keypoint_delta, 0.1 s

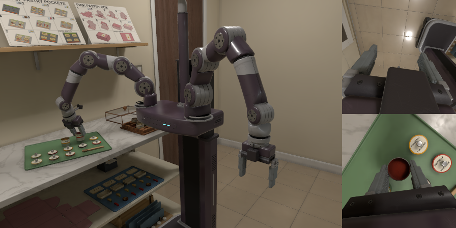R -559 480 1349, 9 91 41, 98 0 -22, 47. L 270 444 736, 0 100 0, -71 0 71, 94. Base. Camera 542, -1 27 96, 100 4 0

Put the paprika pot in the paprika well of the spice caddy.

R516469520524500503501499493 L501500500499500500499500500 B500500500
